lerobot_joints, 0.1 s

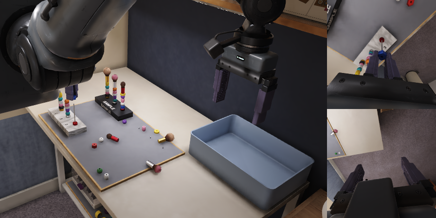R joints 2 132 6 126 -68 38 135, 344 -408 485, 0 0 -100, 0 -100 0, 94. L joints 90 73 -118 124 -66 -16 -102, 319 358 171, -1 0 -100, -87 -50 0, 19. Torso joints 687. Base. Camera -151 -746 792, 57 66 -49, 78 -62 7
{"right_j1.pos": 2.4, "right_j2.pos": 131.8, "right_j3.pos": 6.0, "right_j4.pos": 125.8, "right_j5.pos": -68.2, "right_j6.pos": 37.6, "right_j7.pos": 134.7, "right_grip.pos": 100, "left_j1.pos": 89.6, "left_j2.pos": 73.4, "left_j3.pos": -118.2, "left_j4.pos": 124.4, "left_j5.pos": -66.3, "left_j6.pos": -15.7, "left_j7.pos": -102.3, "left_grip.pos": 20, "t1.pos": 687.5, "forward.pos": 0.0, "left.pos": 0.0, "turn_left.pos": 0.0}

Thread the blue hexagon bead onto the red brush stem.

{"right_j1.pos": 2.4, "right_j2.pos": 131.8, "right_j3.pos": 6.0, "right_j4.pos": 125.8, "right_j5.pos": -68.2, "right_j6.pos": 37.6, "right_j7.pos": 134.7, "right_grip.pos": 100, "left_j1.pos": 87.1, "left_j2.pos": 72.8, "left_j3.pos": -118.9, "left_j4.pos": 122.8, "left_j5.pos": -63.0, "left_j6.pos": -17.5, "left_j7.pos": -104.0, "left_grip.pos": 16, "t1.pos": 687.4, "forward.pos": 0.0, "left.pos": 0.2, "turn_left.pos": 0.0}
